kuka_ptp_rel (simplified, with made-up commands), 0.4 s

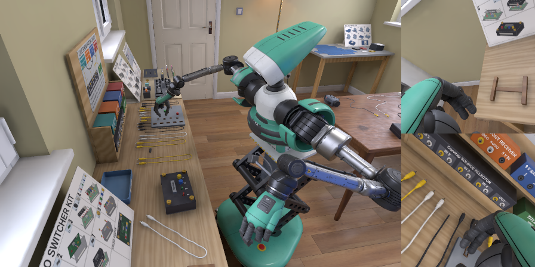R joints 89 108 -90 108 80 -41 16, 436 -538 100, 1 0 -100, 98 -18 1, 21, tips 15 29 124, 23 65 125, 6 65 125, -10 40 66, -21 39 59. L joints 138 109 -112 131 63 -81 45, 420 432 205, 1 0 -100, -92 -39 -1, 25, tips 15 -27 125, 24 -67 126, 6 -67 126, -10 -41 66, -21 -39 60. Torso joints 187. Base. Camera 713 768 805, -31 -78 -54, -93 37 1

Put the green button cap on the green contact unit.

R: PTP_REL {A1 3.39, A2 0.73, A3 -3.14, A4 -15.38, A5 16.99, A6 -0.37, A7 -23.83}
R: GRIP(20.9)
L: PTP_REL {A1 -0.01, A2 0.05, A3 -0.01, A4 0.02, A5 -0.02, A6 0.02, A7 -0.02}
L: GRIP(24.9)
